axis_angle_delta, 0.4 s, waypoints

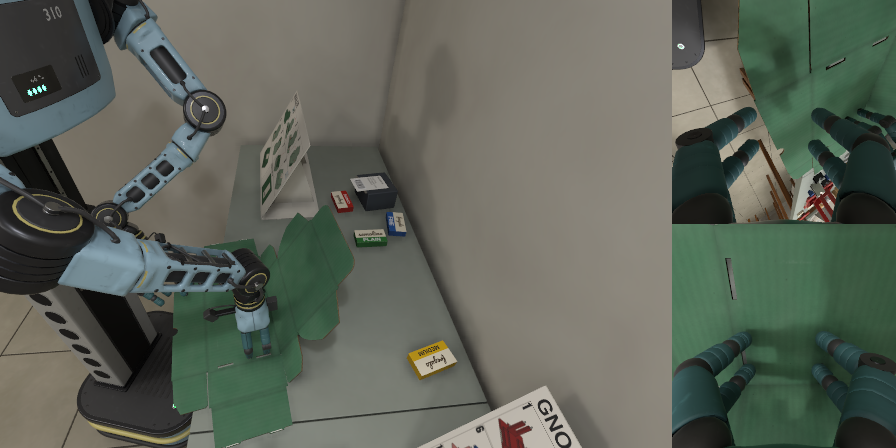R 469 -124 817, 0 0 -100, -47 88 0, 59, tips 19 -38 131, 19 38 131, -19 37 131, -19 -38 131. L 246 -63 837, 54 -15 -83, 83 23 50, 51, tips 19 34 131, 19 -34 131, -19 -34 131, -19 34 131. Base. Camera 662 -506 1524, -7 75 -66, 98 17 8

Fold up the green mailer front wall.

right position: 0.0 0.0 -1.0; rotation: -0.18 -0.75 -0.63 0.2; gripper: 6.2; thumb: 0.0 0.0 0.1; index: 0.0 0.2 0.1; middle: 0.0 0.4 0.1; ring: 0.0 0.0 0.0
left position: 0.4 0.1 -1.1; rotation: 0.31 0.94 -0.15 0.1; gripper: 5.2; thumb: 0.0 0.0 0.0; index: 0.0 0.0 0.0; middle: 0.0 0.0 0.0
base: 0.0 0.0 0.0
